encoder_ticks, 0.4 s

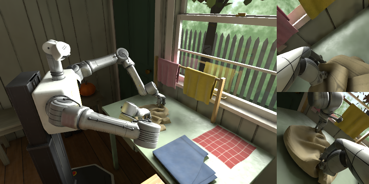R joints 73 41 -99 127 13 -69 98, 537 22 854, 16 8 -98, 88 44 17, 0, tips 19 50 131, 26 63 136, 6 61 135, -12 57 132. L joints 94 46 -125 97 52 -50 120, 732 224 821, -4 -2 -100, -91 -42 5, 2, tips 18 -46 132, 30 -63 136, 7 -65 136, -12 -59 132. Torso joints 678. Base. Camera 293 -910 1598, 19 87 -46, 97 -23 -2
2880,2515,921,3496,2195,1260,3160,0,19,50,131,26,63,136,6,61,135,-12,57,132,3119,2574,629,3154,2637,1483,3410,2,18,-46,132,30,-63,136,7,-65,136,-12,-59,132,678,0,0,2048

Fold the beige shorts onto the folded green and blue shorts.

2885,2515,925,3500,2203,1258,3159,16,16,34,135,25,65,135,6,66,135,-12,66,132,3115,2572,628,3152,2636,1485,3411,0,22,-79,114,21,-40,125,6,-49,129,-12,-57,131,678,0,0,2048
